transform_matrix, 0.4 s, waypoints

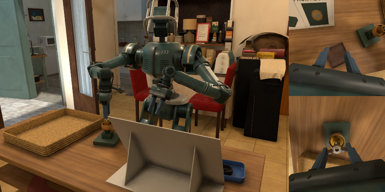R 547 -74 158, 1 -1 -100, 89 46 0, 51. L 476 161 189, 46 -18 -87, -36 -93 1, 44. Base. Camera 1474 671 598, -84 -47 -28, -48 87 -2
right matrix: -0.461 0.887 0.010 0.547 0.887 0.461 -0.012 -0.074 -0.015 0.003 -1.000 0.158; gripper: 0.051
left matrix: 0.811 -0.357 0.464 0.476 -0.307 -0.934 -0.182 0.161 0.499 0.006 -0.867 0.189; gripper: 0.044
base: 0.000 0.000 0.000

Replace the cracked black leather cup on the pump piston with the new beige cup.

right matrix: -0.459 0.888 0.011 0.547 0.888 0.459 -0.011 -0.075 -0.015 0.005 -1.000 0.156; gripper: 0.041
left matrix: 0.811 -0.356 0.463 0.476 -0.306 -0.934 -0.181 0.161 0.498 0.005 -0.867 0.189
